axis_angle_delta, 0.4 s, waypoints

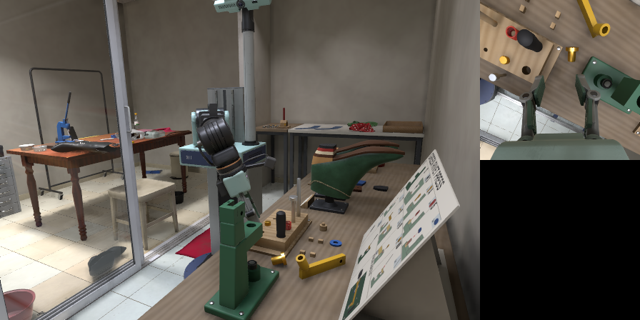R 687 533 108, -18 33 -92, 87 49 0, 51. Base. Camera 1337 843 420, -86 -46 -22, -46 89 -3

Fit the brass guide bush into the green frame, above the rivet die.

position: -1.6 8.4 -4.6; rotation: -0.87 -0.49 0.00 23.9
base: 0.0 0.0 0.0
